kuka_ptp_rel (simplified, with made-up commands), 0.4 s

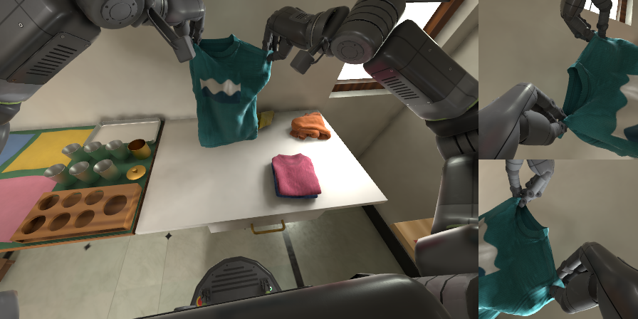R joints 92 54 -61 114 55 -53 27, 553 -154 1235, 66 14 -74, 59 52 62, 0, tips 14 38 123, 22 50 126, 3 48 126, -13 47 122, -28 49 110. L joints 103 30 -66 104 51 -71 17, 557 36 1268, 68 9 -72, -54 73 -42, 0, tips 15 -44 124, 22 -56 127, 4 -50 127, -13 -47 122, -28 -49 109. Torso joints 294. Base. Head -8 48. Camera 90 -12 1380, 63 -9 -77, -14 -99 0

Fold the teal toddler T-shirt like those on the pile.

R: PTP_REL {A1 -0.66, A2 -10.13, A3 -2.41, A4 -10.66, A5 -9.36, A6 2.24, A7 0.77}
L: PTP_REL {A1 -2.16, A2 0.33, A3 -0.30, A4 -9.74, A5 -1.29, A6 7.07, A7 -6.62}
